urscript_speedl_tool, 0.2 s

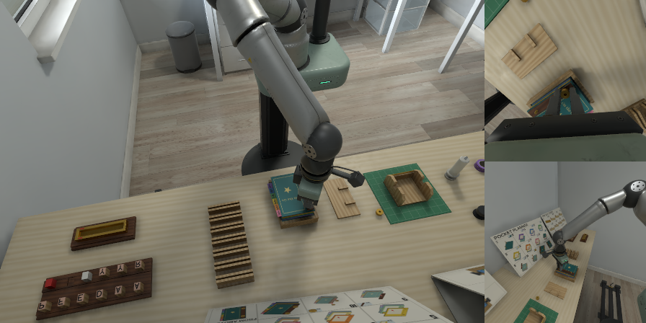R 124 645 374, 0 100 0, -38 0 -93, 17. Base. Camera 717, -6 78 62, 100 8 0

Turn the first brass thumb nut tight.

speedl(in_tool([0.000, 0.000, 0.000, 0.00, 0.00, 0.00]), a=5)
rq_move(181)
set_base([0.000, 0.000, 0.00])
